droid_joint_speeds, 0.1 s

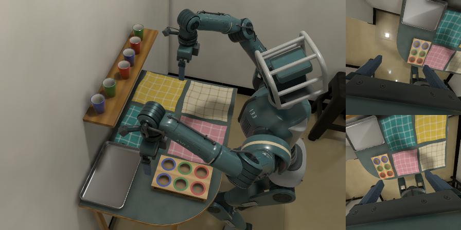R joints 142 -4 -106 43 141 -115 52, 417 12 1243, 0 0 -100, 0 -100 0, 110. L joints -20 139 36 65 130 -112 8, 422 404 1205, 0 0 -100, 0 -100 0, 110. Torso joints 294. Base. Camera 243 892 2064, 15 -61 -78, -96 -26 2

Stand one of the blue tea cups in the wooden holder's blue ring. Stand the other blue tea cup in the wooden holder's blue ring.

[0.01, -0.01, 0.01, 0.01, 0.01, 0.00, 0.02, 0.00, 0.03, -0.02, 0.00, 0.02, -0.01, 0.00, 0.00, 0.00, 0.000, 0.036, 0.045, 0.03]
